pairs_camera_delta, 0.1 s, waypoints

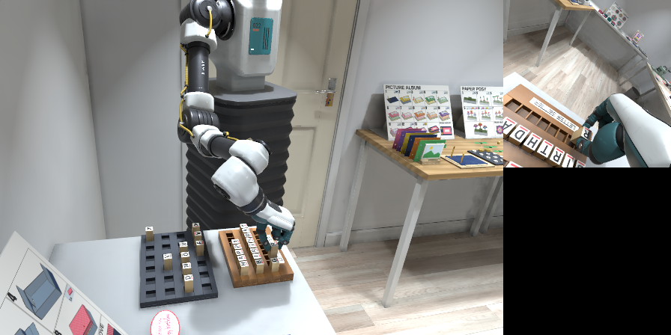R 53 186 861, -3 90 43, 97 -8 25, 5, tips 15 32 124, 16 60 126, 7 45 63, -10 42 56, -22 42 51. Base. Camera 578, 7 -91 -41

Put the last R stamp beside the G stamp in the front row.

position x=+0 y=+5 z=+1 rotation rx=-0.2 ry=+0.1 rz=+0.1 grip=-5 thumb thumb_x=+1 thumb_y=+11 thumb_z=-3 index index_x=+2 index_y=-11 index_z=-3 middle middle_x=+0 middle_y=+0 middle_z=+0 ring ring_x=+0 ring_y=-1 ring_z=+1 little little_x=+0 little_y=+0 little_z=+0 | base forward=+0 left=+0 turn_left=+0.0
